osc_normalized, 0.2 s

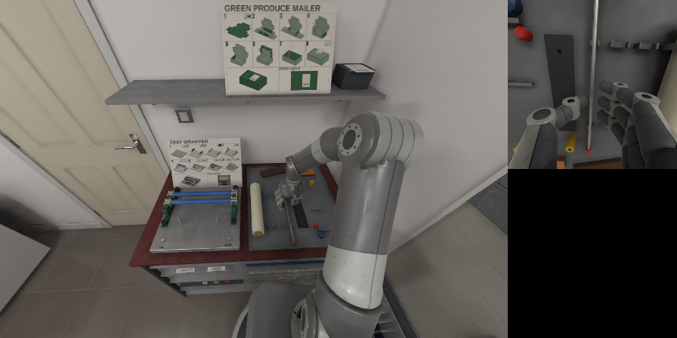R 556 40 68, 0 0 -100, -14 99 0, 18, tips 0 -22 176, 30 20 178, 0 20 178, -30 20 178. Base. Camera 22 165 816, 72 7 -69, 10 -99 0

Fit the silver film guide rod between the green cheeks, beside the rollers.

[-0.007, 0.006, -0.070, 0.000, 0.000, 0.000, 0.76, 0.000, 0.000, 0.000, 0.000, 0.000, 0.000, 0.000, 0.000, 0.000, 0.000, 0.000, 0.000, 0.000, 0.000, 0.000]
